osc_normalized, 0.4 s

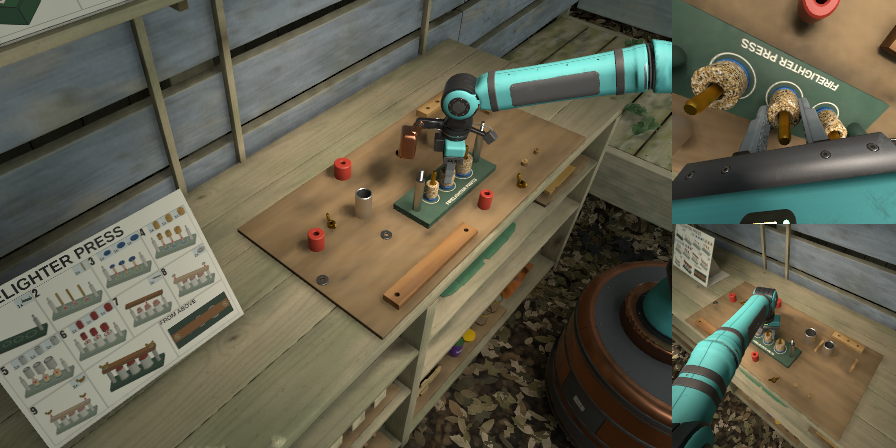R 733 115 69, 0 0 -100, -35 94 0, 36. Camera 513 1213 960, 31 -64 -70, -90 -44 0

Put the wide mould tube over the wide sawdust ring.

[0.000, 0.000, -0.001, 0.000, 0.000, 0.000, 0.09]
